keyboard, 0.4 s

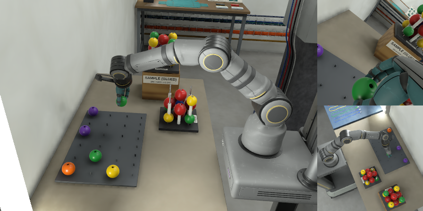R -121 593 986, -13 99 -2, 23 4 97, 37, tips 13 14 104, 18 63 105, 3 63 105. Base. Camera 747, 2 53 85, 100 -4 0

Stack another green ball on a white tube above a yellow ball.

> d76 r31 w41 k1 e1 l1 x15
